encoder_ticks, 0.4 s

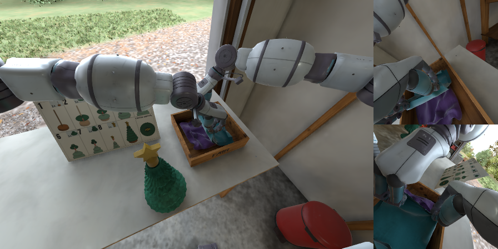R joints 114 53 -94 102 118 -62 -62, 661 -152 117, 1 1 -100, -19 98 1, 0, tips 20 47 152, 30 59 154, 4 58 153. L joints 120 24 -102 117 72 -44 21, 536 -180 111, 1 0 -100, -18 98 0, 0, tips 25 -61 151, 29 -80 153, 4 -62 155. Torso joints 418. Base. Head -10 50. Camera 218 -13 565, 63 -12 -77, -18 -98 0
3347,2655,982,3213,3393,1346,1342,0,20,47,152,30,59,154,4,58,153,3411,2318,886,3385,2865,1548,2288,0,25,-61,151,29,-80,153,4,-62,155,418,0,0,2048,1930,2622

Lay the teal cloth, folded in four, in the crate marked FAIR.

3318,2626,974,3217,3360,1388,1360,0,25,79,138,28,38,143,7,50,148,3382,2354,862,3405,2824,1564,2283,0,26,-88,137,29,-65,149,7,-49,148,418,0,0,2048,1930,2622
